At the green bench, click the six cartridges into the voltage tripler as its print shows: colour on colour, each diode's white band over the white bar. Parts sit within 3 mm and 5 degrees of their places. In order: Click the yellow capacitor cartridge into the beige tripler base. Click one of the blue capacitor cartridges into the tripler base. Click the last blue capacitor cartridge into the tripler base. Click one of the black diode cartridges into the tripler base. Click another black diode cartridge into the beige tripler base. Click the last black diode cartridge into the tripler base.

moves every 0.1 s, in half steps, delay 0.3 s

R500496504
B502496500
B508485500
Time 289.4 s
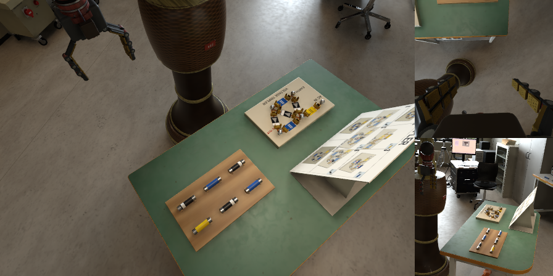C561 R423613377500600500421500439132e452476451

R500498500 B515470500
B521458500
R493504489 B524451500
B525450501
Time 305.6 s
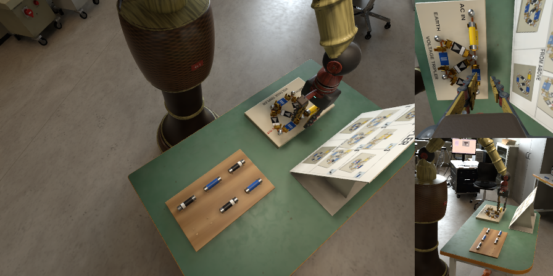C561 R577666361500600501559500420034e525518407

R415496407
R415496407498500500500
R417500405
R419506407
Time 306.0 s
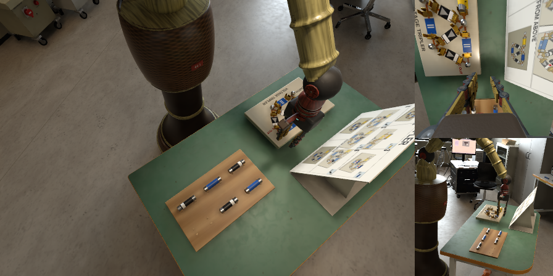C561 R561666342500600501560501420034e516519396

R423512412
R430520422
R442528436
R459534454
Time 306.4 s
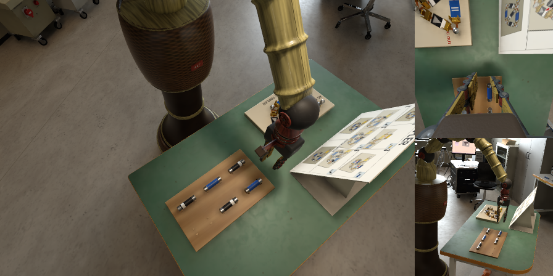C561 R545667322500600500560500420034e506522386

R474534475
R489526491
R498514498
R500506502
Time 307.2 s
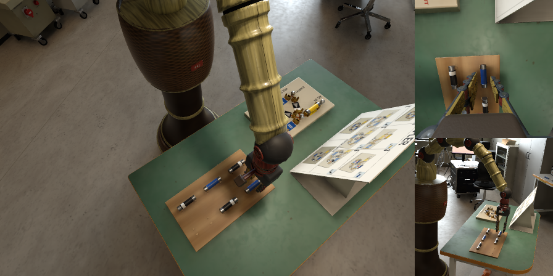C561 R533677308500600500560500420034e499534375

hold
R500496504
R502496504
hold
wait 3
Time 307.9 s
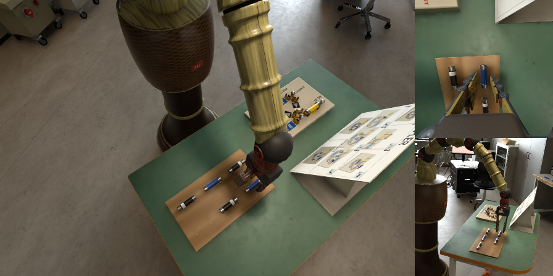C561 R533677309500600500560500420034e499534376

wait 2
R500506504
R500516504
R500524504500498500500
R500524502498498500466
R498520502
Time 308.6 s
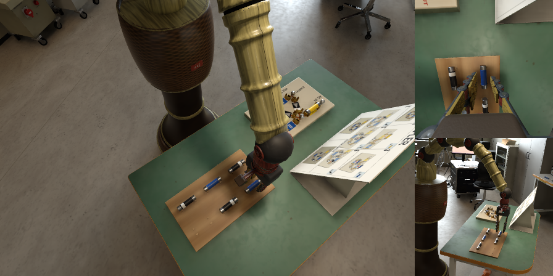C561 R533678309500600500560500420034e499534375

R498512502
hold
hold
hold
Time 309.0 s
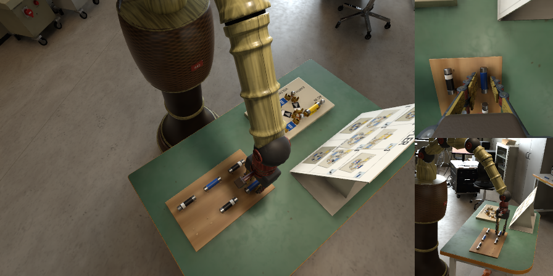C561 R533684309500600499560499420033e500538374

hold
R500482502
R501462506
R508432519
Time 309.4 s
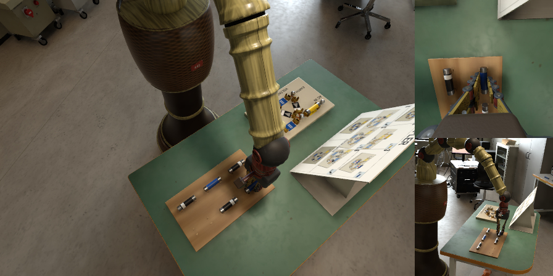C561 R533684309500600499560499420017e500538374

R514416538
R529420569
R540438599
R550462618
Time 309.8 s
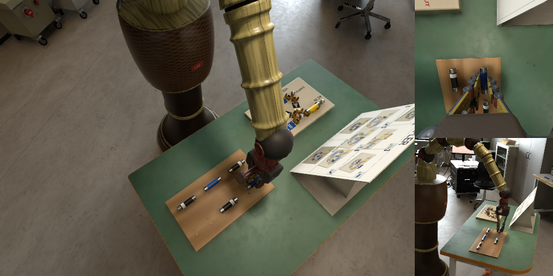C561 R534676311500600499560499420016e500533376

R552476622504500500500
R552490624
R550494622
R550496624
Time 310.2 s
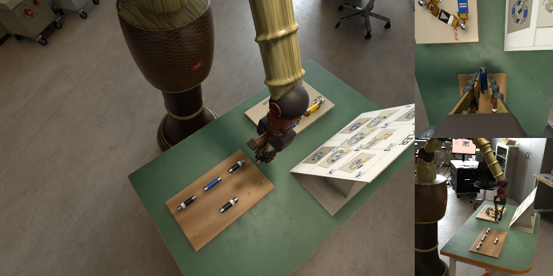C561 R543665331500600498560498420016e503517388

R550496624
R550496624
R550498620
R546500617
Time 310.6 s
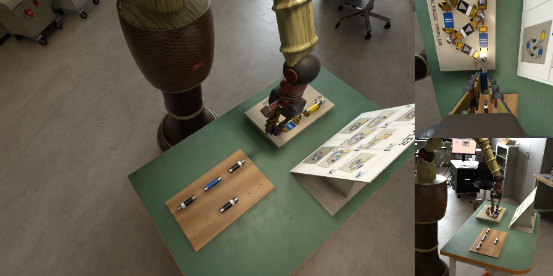C561 R554664356500600499560499420016e510511401

R545504611
R540508601
R535514588
R525522565502502500500
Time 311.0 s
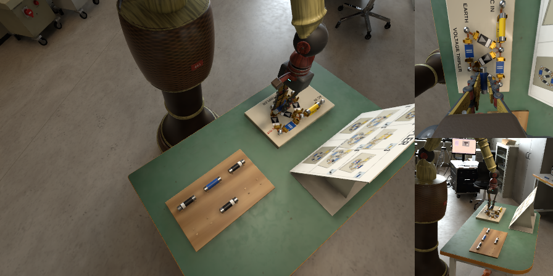C561 R564664380500600499560499420016e518507414

R518528544
R508528521
R499522508
R496512500
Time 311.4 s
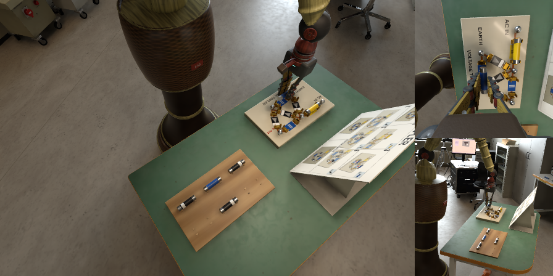C561 R571668397499600500560500420016e524508423

R496504500
hold
hold
hold
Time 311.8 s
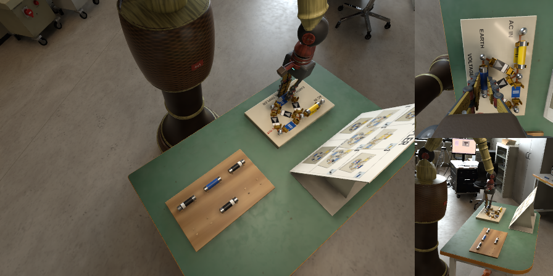C561 R572673398500600500559500420016e527512423

hold
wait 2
R496496500
R494496497
hold
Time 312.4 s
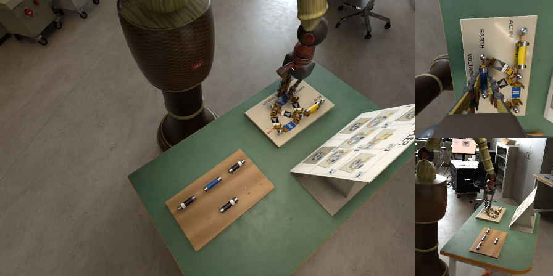C561 R572673399500600500559500420016e527512423

hold
hold
R498496502
hold
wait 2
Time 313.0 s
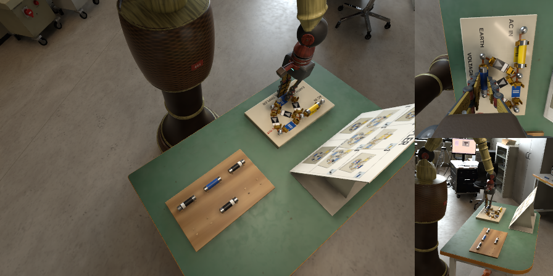C561 R571673398500600500559500420016e527512423

R496502500
R496506500
R496508502
R498506500
R498510500
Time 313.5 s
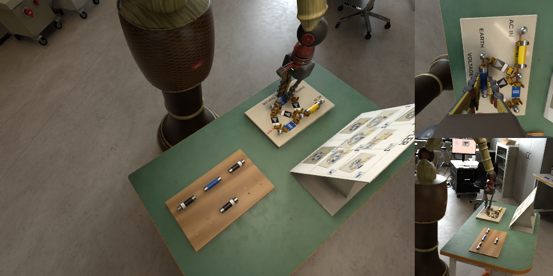C561 R571673398500600500559500420016e527512423

R498514500
R498518502
R498520502500500498500
R498518500
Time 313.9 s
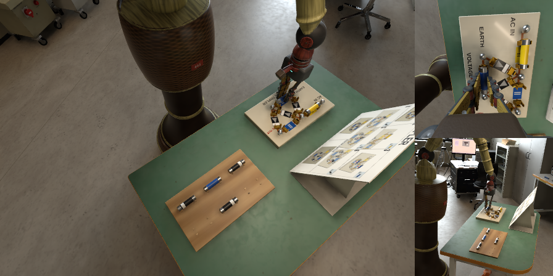C561 R571676398499600500559500420016e528514422

hold
R498504500
R496500502
R496498502
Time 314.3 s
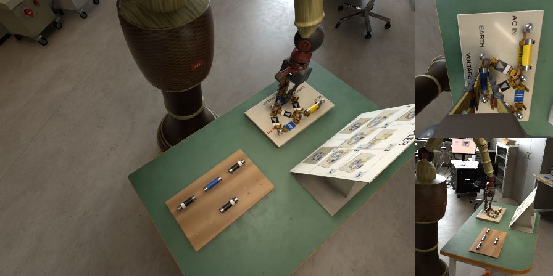C561 R571678398500600500560500420016e529516422

hold
hold
R496496502
hold
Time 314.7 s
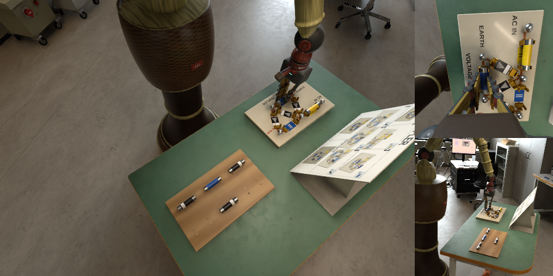C561 R571678398500600500560500420016e529516422

hold
hold
R496496502500500500510
R496496502500500500509
hold
